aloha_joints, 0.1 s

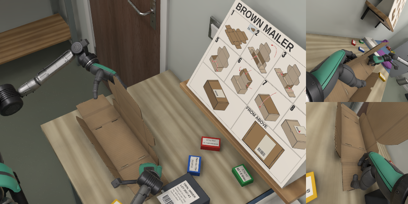R joints 70 63 -75 96 98 -47 -38, 525 -217 799, 2 1 -100, 49 87 2, 19, tips 17 23 106, 17 70 108, 6 44 74, -10 40 66, -22 39 60. L joints 43 18 -6 81 85 -86 21, 555 91 954, -43 -83 -35, -90 42 13, 80, tips 15 0 124, 21 -95 125, 4 -95 125, -12 -95 122, -27 -96 107. Torso joints 212. Base. Camera 153 -888 2083, 34 57 -74, 85 -52 -1
[0.755, 0.311, -0.099, 1.421, 1.478, -1.493, 0.371, 0.84, 0.015, 0.000, 0.124, 0.021, -0.095, 0.125, 0.004, -0.095, 0.125, -0.012, -0.095, 0.122, -0.027, -0.096, 0.107, 1.220, 1.095, -1.312, 1.674, 1.708, -0.825, -0.672, 0.19, 0.017, 0.023, 0.106, 0.017, 0.070, 0.108, 0.006, 0.044, 0.074, -0.010, 0.040, 0.066, -0.022, 0.039, 0.060, 0.212, 0.000, 0.000, 0.000]

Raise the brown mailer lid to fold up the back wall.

[0.660, 0.378, -0.128, 1.624, 1.434, -1.526, 0.316, 0.83, 0.015, 0.000, 0.124, 0.021, -0.094, 0.125, 0.004, -0.094, 0.125, -0.012, -0.095, 0.122, -0.027, -0.096, 0.107, 1.203, 1.080, -1.320, 1.647, 1.713, -0.813, -0.696, 0.21, 0.015, 0.024, 0.109, 0.016, 0.074, 0.111, 0.006, 0.044, 0.074, -0.010, 0.040, 0.066, -0.021, 0.039, 0.060, 0.211, 0.000, 0.000, 0.000]
